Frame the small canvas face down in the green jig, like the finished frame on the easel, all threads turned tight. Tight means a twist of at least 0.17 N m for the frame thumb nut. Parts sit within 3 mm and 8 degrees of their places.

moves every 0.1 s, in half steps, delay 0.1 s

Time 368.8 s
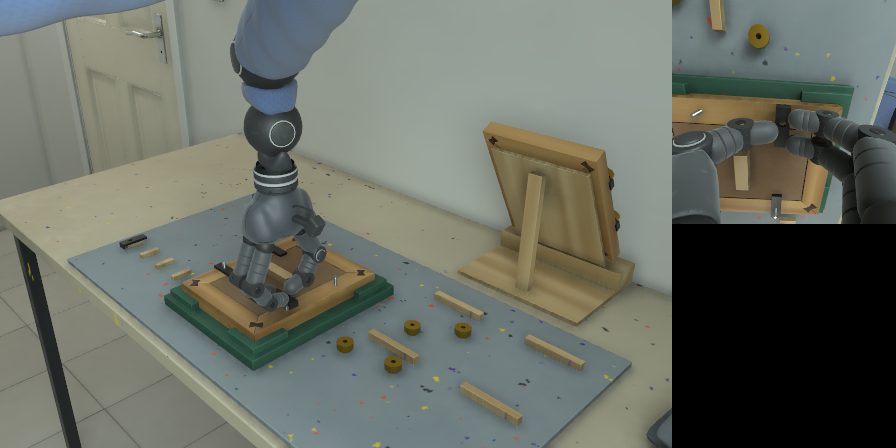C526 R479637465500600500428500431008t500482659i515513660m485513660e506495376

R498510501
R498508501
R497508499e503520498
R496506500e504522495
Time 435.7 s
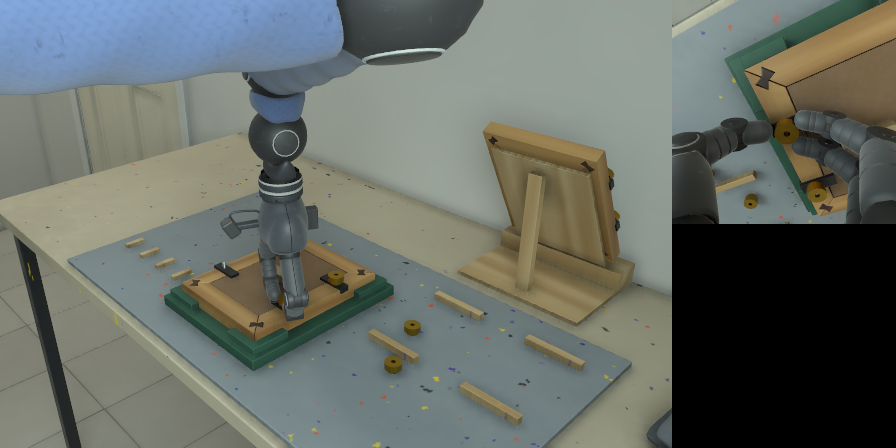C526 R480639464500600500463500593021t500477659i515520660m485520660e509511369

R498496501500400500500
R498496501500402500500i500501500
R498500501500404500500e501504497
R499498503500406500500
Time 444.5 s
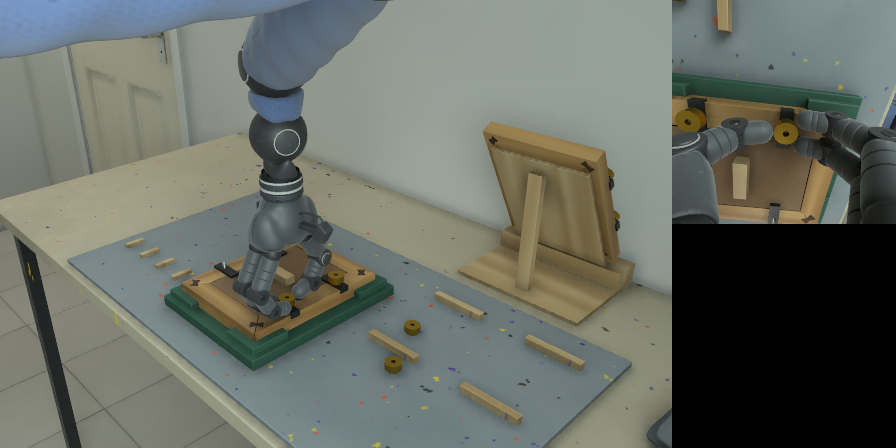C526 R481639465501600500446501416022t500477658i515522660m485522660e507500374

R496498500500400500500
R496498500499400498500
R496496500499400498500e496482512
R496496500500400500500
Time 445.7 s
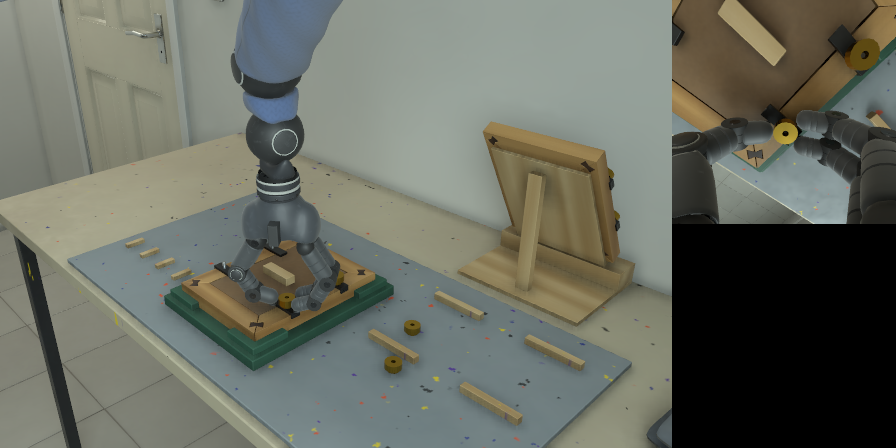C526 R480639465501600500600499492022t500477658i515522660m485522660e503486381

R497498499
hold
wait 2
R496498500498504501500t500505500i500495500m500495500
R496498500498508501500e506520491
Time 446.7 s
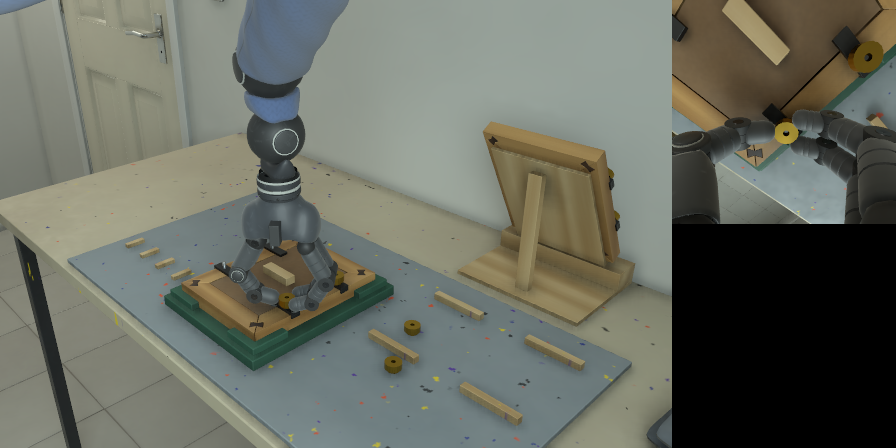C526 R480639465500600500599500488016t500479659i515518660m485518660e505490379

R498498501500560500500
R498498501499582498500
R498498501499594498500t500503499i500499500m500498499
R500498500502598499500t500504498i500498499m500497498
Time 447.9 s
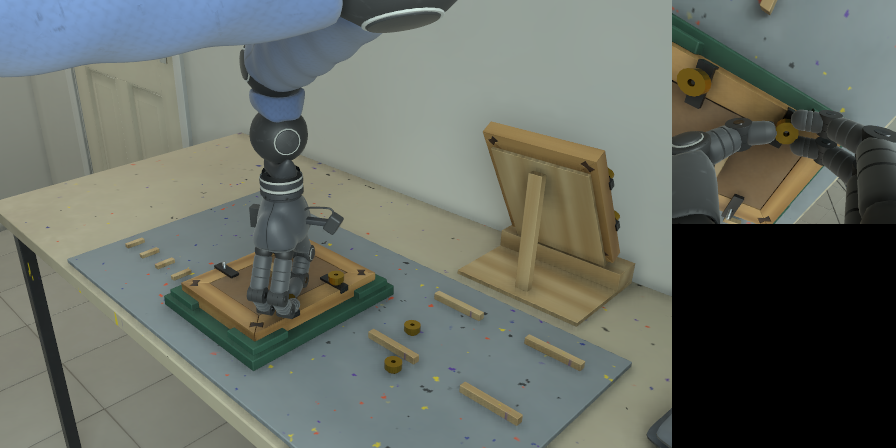C526 R481639465500600500450500413014t500481658i515516659m485517660e509508371

R496498498500594500500e500498500
R497498499500594500500
R497498499500598500500e501516494
R496498498500600500500
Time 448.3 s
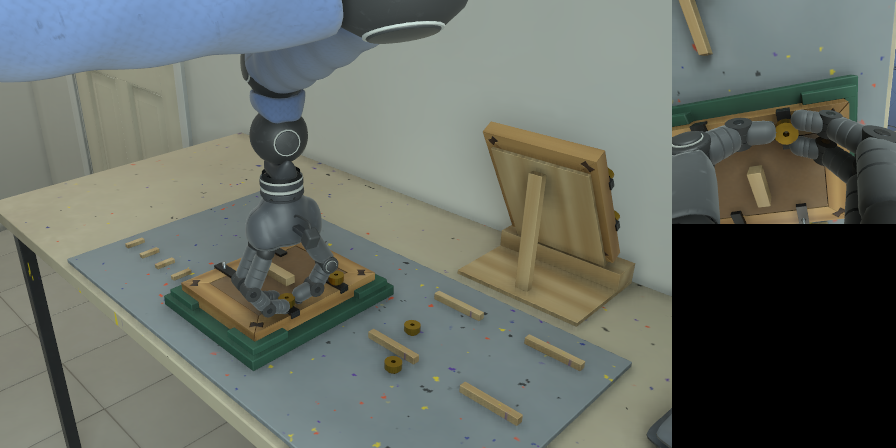C526 R481639465500600500406500466014t500481658i515516659m485517660e509509370

R496498498500600500500
R496498498500600500500e503520489
R497496499500600500500
R497498499500600500500
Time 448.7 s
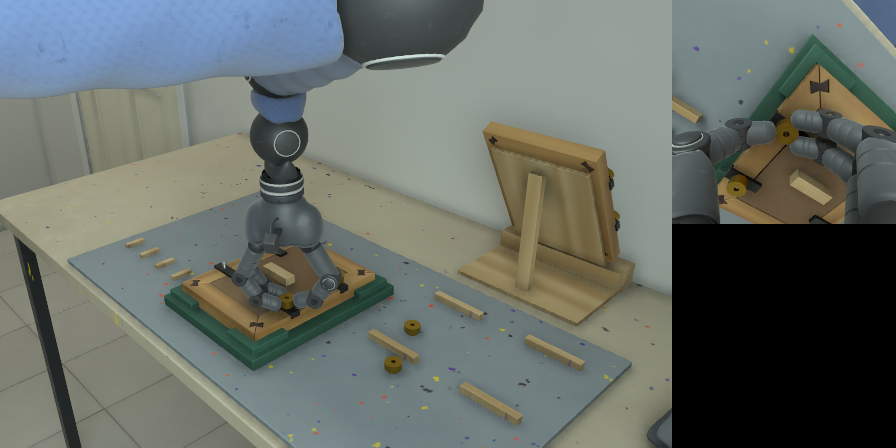C526 R481639465500600500405500530013t500481658i515516659m485517660e509512369

R497498499502600499500e500520493
R496496500502600499500
R496498500500600500500e501516494
R496498500500600500500
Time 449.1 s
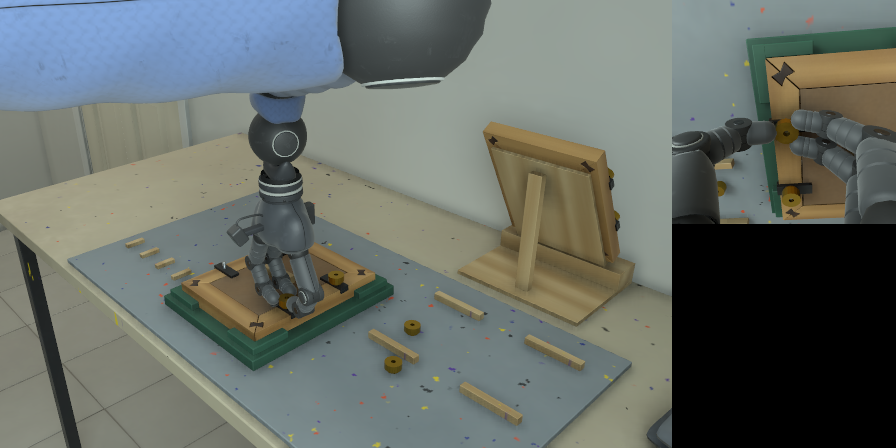C526 R480639465500600500449500586014t500481658i515516659m485517660e509516367

R496498500500600500500
R496498500500600500500e501516494
R497496502500600500500
R497496502500600500500
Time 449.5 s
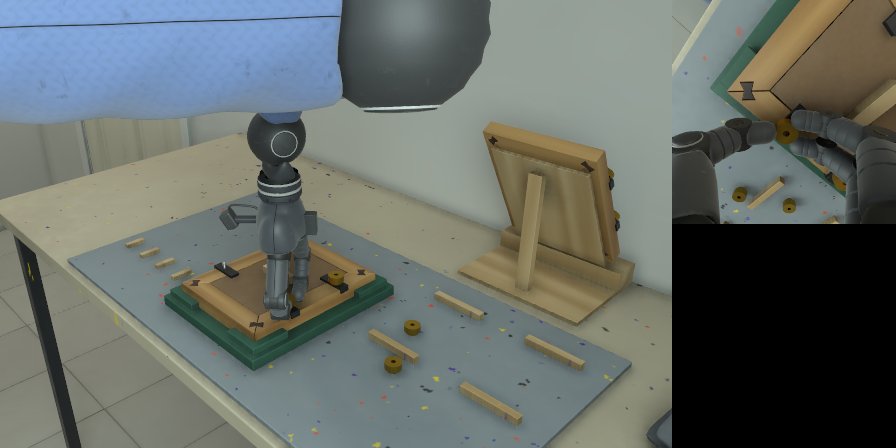C526 R480639465500600500520500598014t500481658i515516659m485517660e509519367

R498498501500582500500e501512494
R498498501500544500500
hold
hold
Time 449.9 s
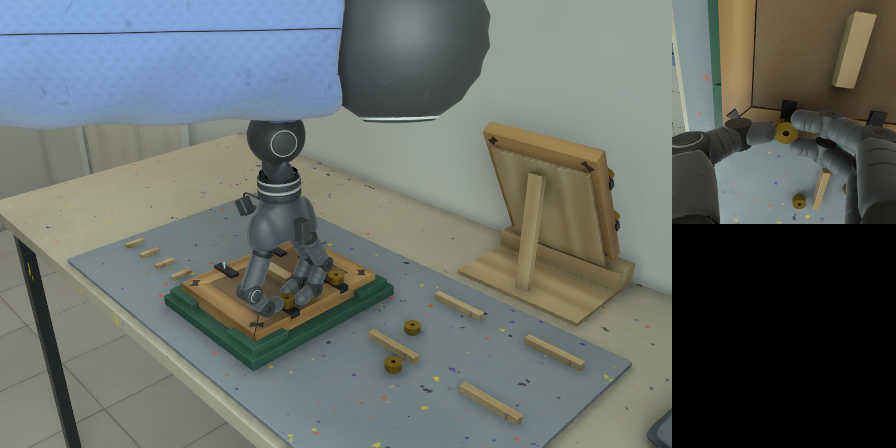C526 R480639465500600500569500572014t500480658i515516659m485517660e510521367

R497498499500494500500t500503499m500497499e501494497
R497496499500486500500t500501500i500499500m500499500e499480503
R498496501500470500500t500499500i500501500m500501500e499472506
R499496498500454500500t500498500i500502500m500502500
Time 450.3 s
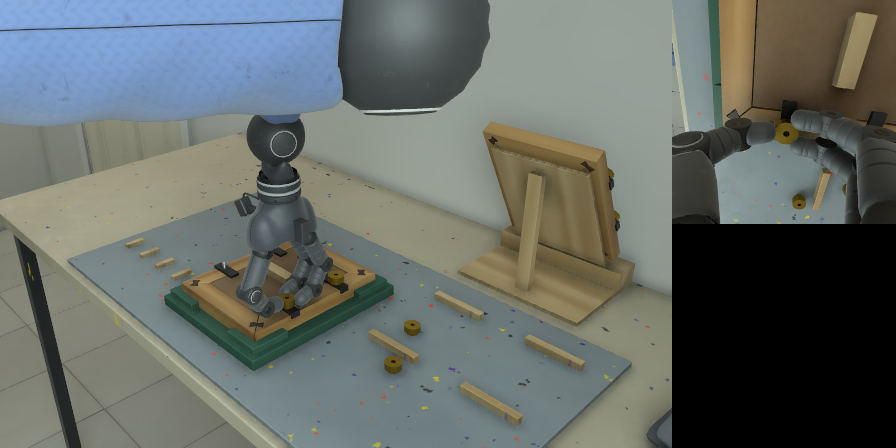C526 R480639465500600500564500577015t500480659i515517660m485517660e509517368

R499496498500434500500t500497500i500503500m500503500e498484504
R499496498500416500500m500503500
R498496501500404500500
R500496500500402500500e500486500
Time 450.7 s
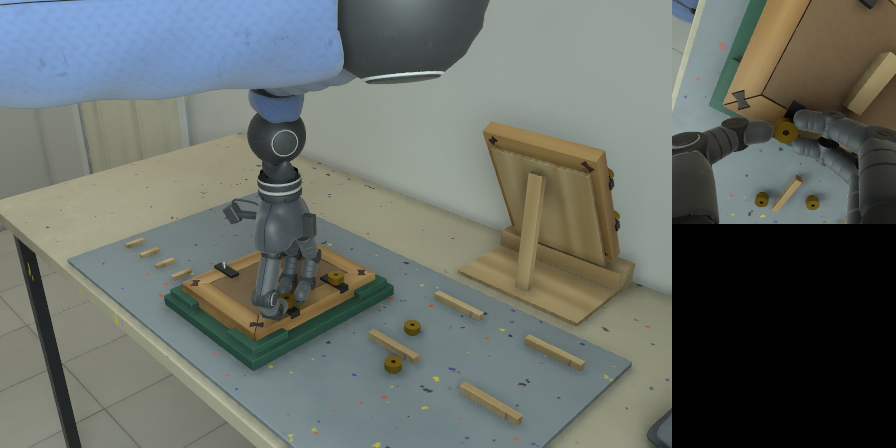C526 R480639464500600500517500599020t500477658i515519660m485520660e509514368

R500496500499400498500i500501500
R497498499499400498500i500502500e498482508
R497500499500400500500
R498494501500400500500
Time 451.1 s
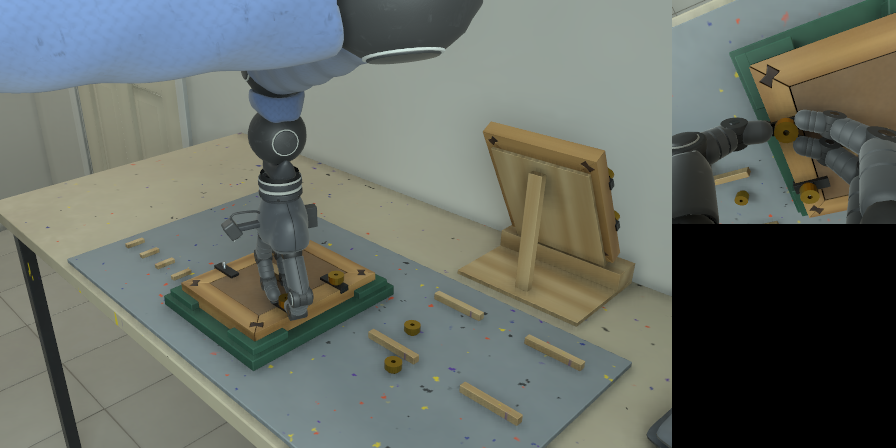C526 R480639464500600500455500589022t500476659i515520660m485521660e509511370

R498494501500402500500t500501500e497482507
R498498501500404500500e499496503
R499498503499406498500
R498498501499406498500
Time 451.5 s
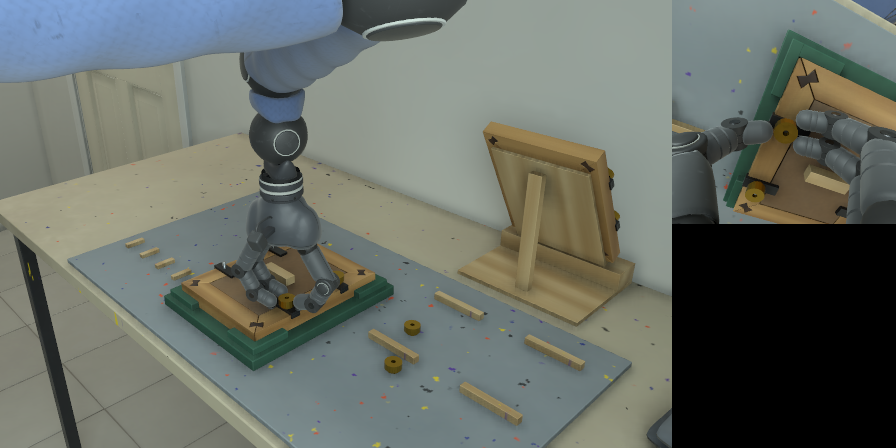C526 R481639465500600500404500529022t500477659i515521660m485521660e509508371

R497496502500402500500
R497496502500400500500e497484507
R497496502500400500500
R497496502499400498500
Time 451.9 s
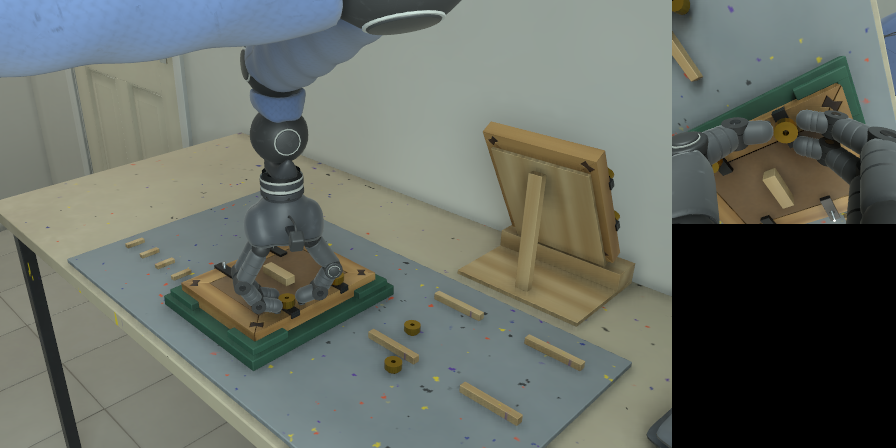C526 R481639465500600500409500458021t500477659i515521660m485521660e508504372

R498496501499400498500e498484508
R497498499500400500500
R496498500500400500500e496482509
R496498500500400500500
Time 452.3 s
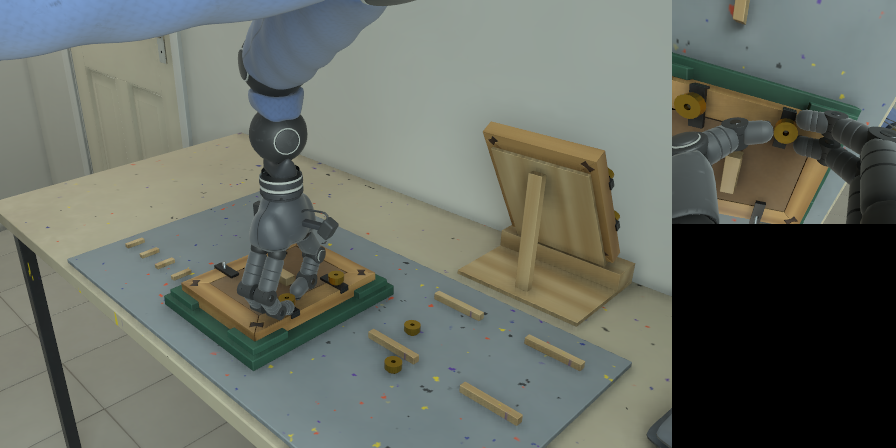C526 R481639465500600500452500412021t500477659i515521660m485521660e508501374

R495496503500400500500e494476513
R496498500500400500500
R496496500499400498500
R496496500500400500500
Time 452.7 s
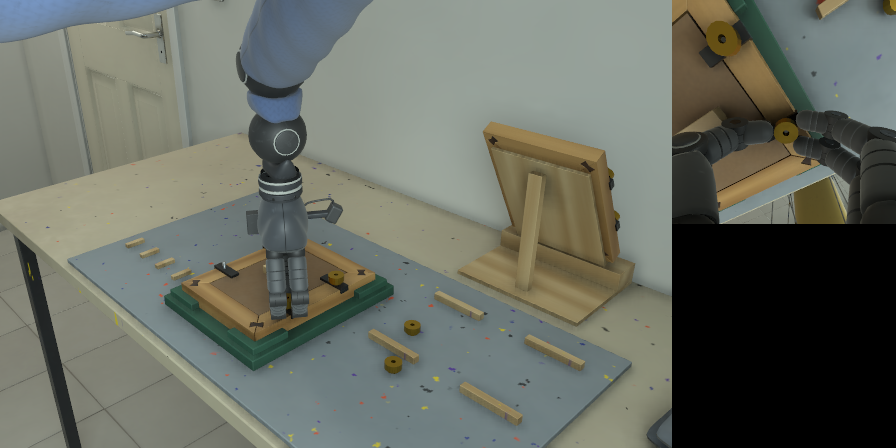C526 R480639466500600500532500405021t500477659i515521660m485521660e506495377

R497496499500400500500e495480510
R496496498500402500500
R494496499500400500500
R496498498500400500500e493480511
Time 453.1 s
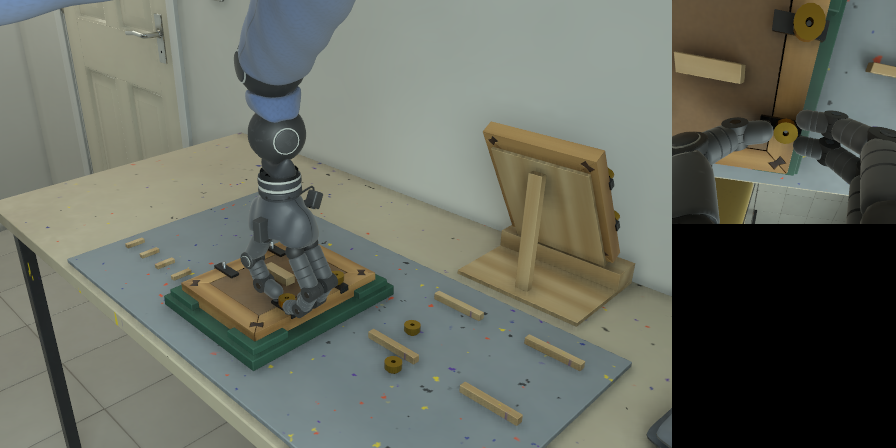C526 R480639465500600500587500451021t500477659i515521660m485521660e505491379

R497496499500418500500
R497496499499458498500
R497498499500488500500
hold
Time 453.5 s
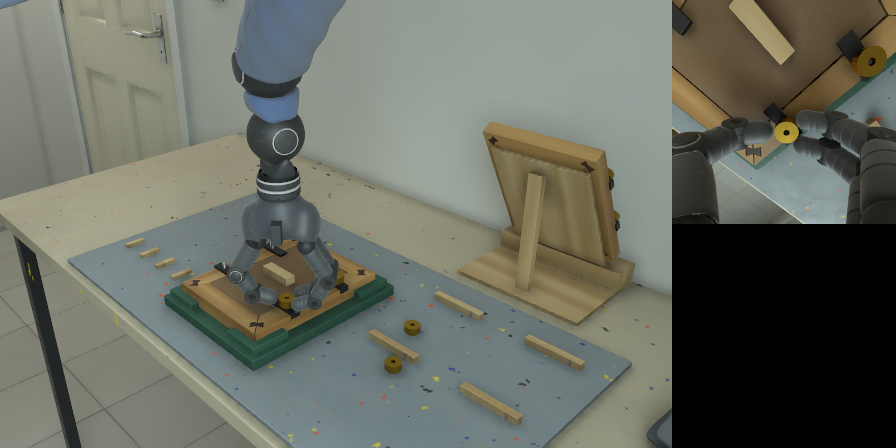C526 R480639465500600500600500496021t500477659i515521660m485521660e504488381

hold
R498498501499504498500t500505500i500495500m500495500e506514494
R498498501499508498500e508522490
R498498501500512500500t500499500i500495500m500495500
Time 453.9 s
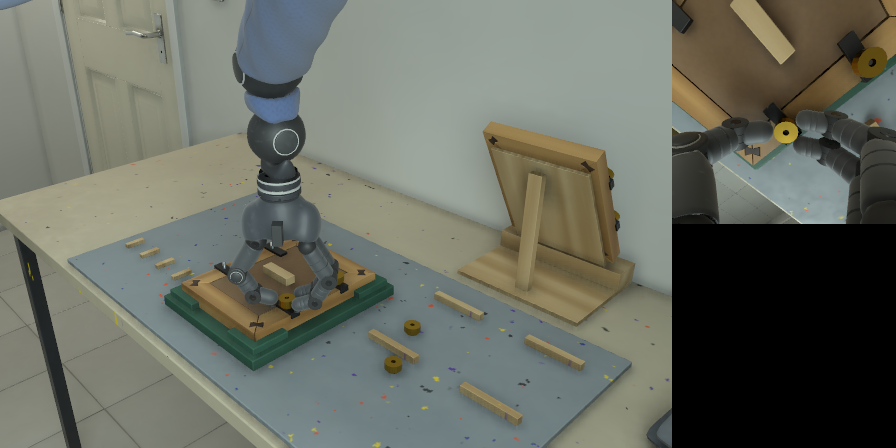C526 R480639465500600500600500495017t500479659i515519660m485519660e505490380

R498498501500516500500t500498500i500495500m500500499
R498498501500524500500t500501499i500500499m500499499
R497498499500536500500t500504498i500500499m500498499
R497496499502560499500t500505498m500497499
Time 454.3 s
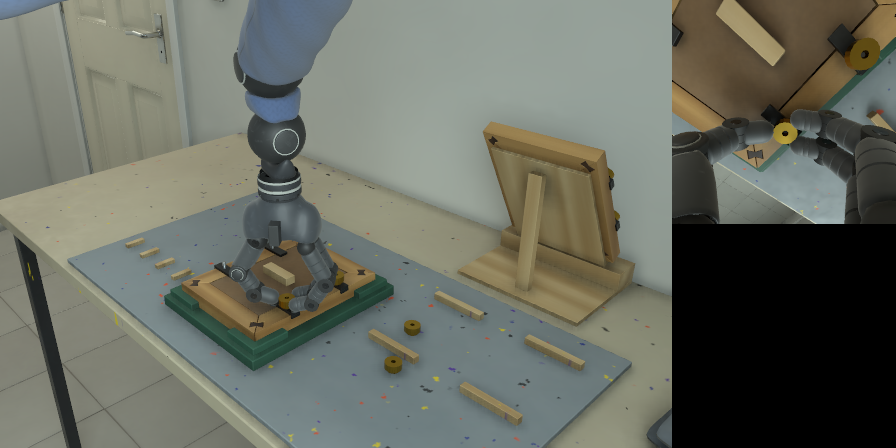C526 R480639465500600500599500483016t500478659i515516660m485518660e505491379

R498496501502584499500e505524490
R498498501500596500500i500498500m500496499
R498496501500598500500t500504498i500498499
R500496500500600500500i500497499m500495498e506526487
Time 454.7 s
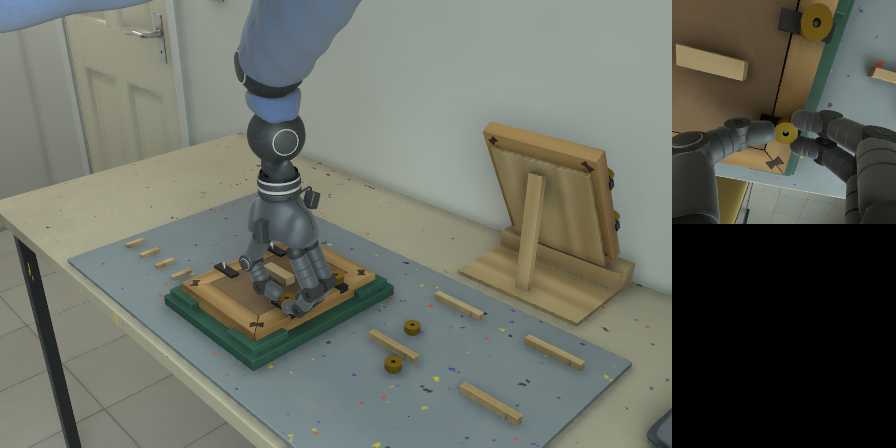C526 R480639466500600500569500427014t500480658i515516660m485517660e507496376

R498498501500600500500
R500498500500600500500t500505498e504520491
R500496500502600499500
R499496498502600499500
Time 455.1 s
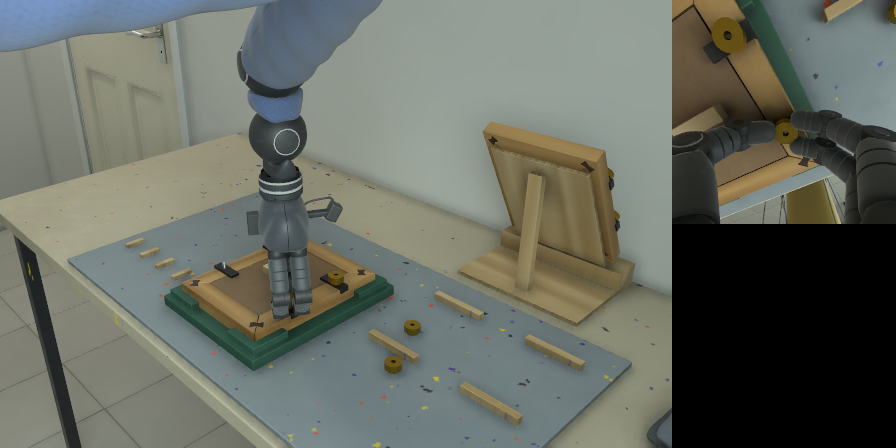C526 R480639465500600500511500401014t500480658i515516659m485517660e507500375

R499498498500600500500e505526490
R499498498500600500500
R497498499500600500500e504520491
R499498498500600500500
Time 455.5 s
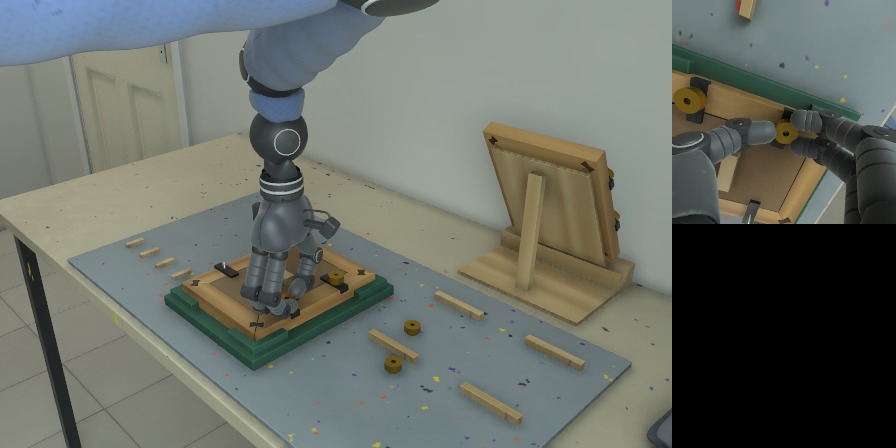C526 R481639465500600500435500424013t500480659i515516659m485517660e508505372

R497496499500600500500
R497498499502600499500e503520489
R497498499502600499500
R496496498500600500500
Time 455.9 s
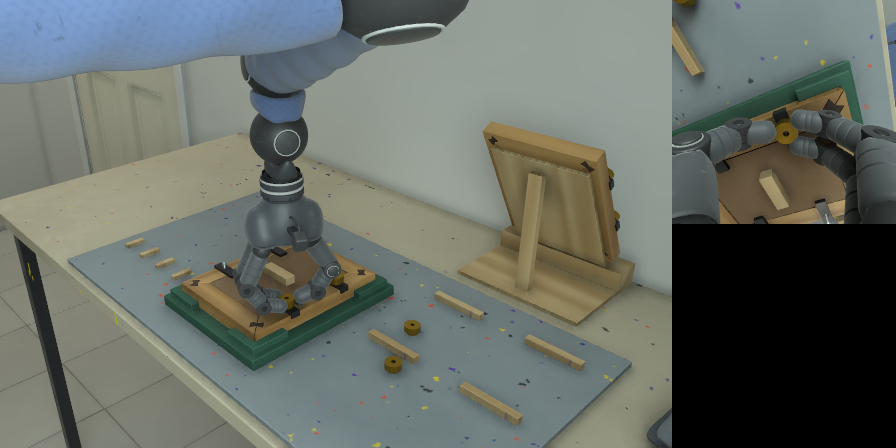C526 R481639465500600500402500479013t500481658i515516659m485517660e509508371

R497498499500600500500e504520491
R497498499500600500500
R497496499500600500500e502518492
R497498499500600500500
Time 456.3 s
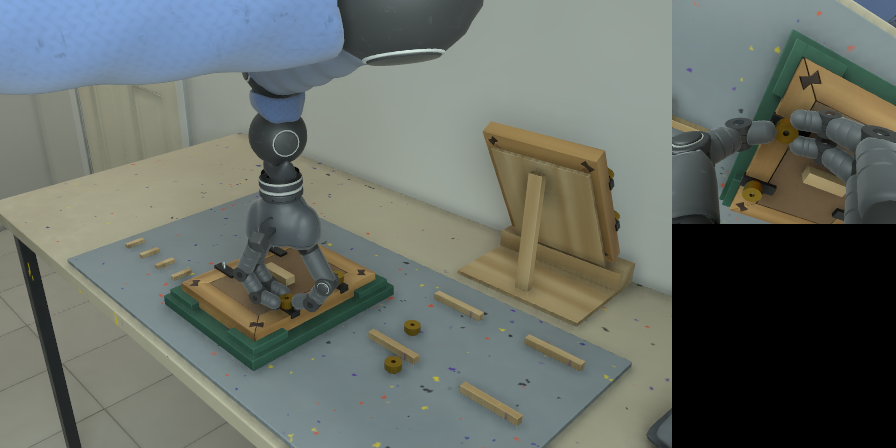C526 R481639465501600500413501550013t500481659i515516660m485517660e509512369

R497498499500600500500e503518489
R497496499502602499500
R496498500502602499500e503516489
R496498500500600500500
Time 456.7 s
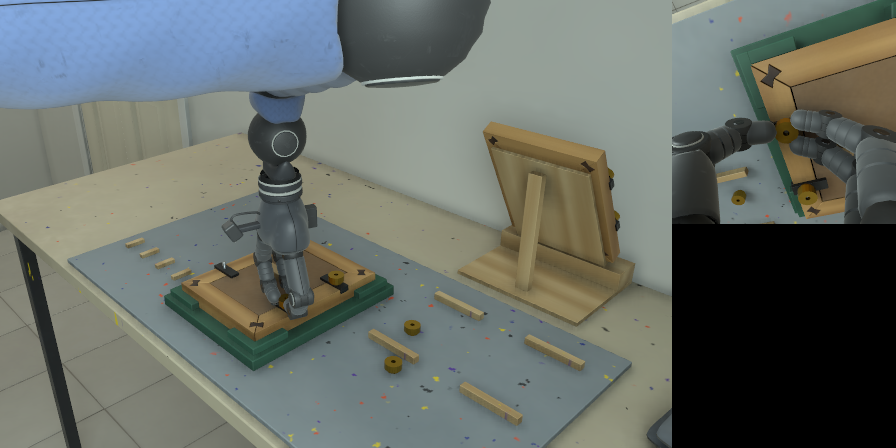C526 R480639464501600500478500598013t500481659i515516660m485517660e509516367

R497496502500600500500
R497498502500600500500e501518494
R498498501501600502500
R498496501500574500500
